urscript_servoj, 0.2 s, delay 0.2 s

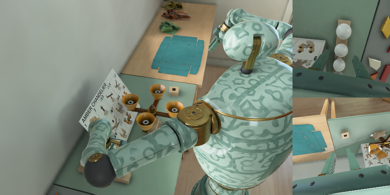R joints 97 80 -81 108 125 -85 9, 478 -367 327, 35 33 -88, -68 73 0, 31. L joints 89 84 -109 114 101 -79 85, 354 428 113, 0 0 -100, -49 87 0, 64. Torso joints 357. Base. Camera -279 684 1047, 60 -46 -66, -63 -78 -3
servoj([1.6928, 1.3950, -1.4202, 1.8857, 2.1782, -1.4758, 0.1584]) # right
rq_move(183) # right
servoj([1.5540, 1.4587, -1.8992, 1.9913, 1.7617, -1.3829, 1.4820]) # left
rq_move(106) # left
set_torso([0.357])
set_base([0.000, 0.000, 0.0000])

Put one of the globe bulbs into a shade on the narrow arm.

servoj([1.5403, 1.4501, -1.9053, 1.9924, 1.7312, -1.3622, 1.4940]) # left
rq_move(103) # left
set_base([0.000, 0.000, -0.0002])
